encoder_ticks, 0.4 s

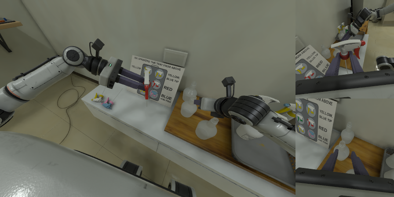R joints 53 43 -62 121 31 -79 57, 545 -136 598, 68 14 -72, 19 -98 -1, 48. L joints 34 66 -27 118 116 -55 -42, 443 135 726, 26 -86 -43, -96 -29 1, 32. Torso joints 28. Base. Camera 144 25 995, 63 21 -74, 32 -95 0
2652,2534,1348,3428,2404,1145,2698,48,2436,2802,1744,3392,3370,1423,1571,32,28,0,0,2048

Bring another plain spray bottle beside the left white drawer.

2646,2496,1328,3369,2376,1188,2673,48,2436,2802,1745,3392,3371,1423,1571,23,28,0,0,2048
